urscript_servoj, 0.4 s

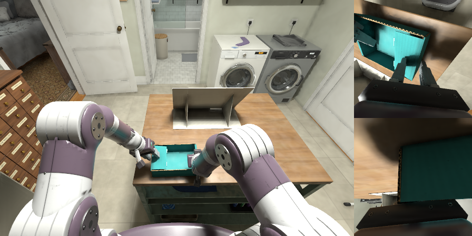R joints -21 -1 67 98 36 -27 -21, 455 -101 886, 66 -3 -75, -3 100 -7, 15. L joints 0 11 34 106 52 27 -42, 433 106 931, 19 -36 -91, -3 93 -37, 36. Torso joints 687. Base. Camera 22 -1 1567, 72 -1 -69, -1 -100 0
servoj([-0.3653, -0.0214, 1.1656, 1.7090, 0.6300, -0.4699, -0.3593]) # right
rq_move(214) # right
servoj([-0.0086, 0.1882, 0.5961, 1.8422, 0.9049, 0.4690, -0.7317]) # left
rq_move(157) # left
set_torso([0.687])
set_base([0.000, 0.000, 0.0000])

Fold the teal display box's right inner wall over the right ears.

servoj([-0.3791, -0.0028, 1.1851, 1.6961, 0.6396, -0.5148, -0.3543]) # right
rq_move(229) # right
servoj([-0.1335, 0.2593, 0.5572, 1.8692, 0.7843, 0.2199, -0.5612]) # left
set_torso([0.686])
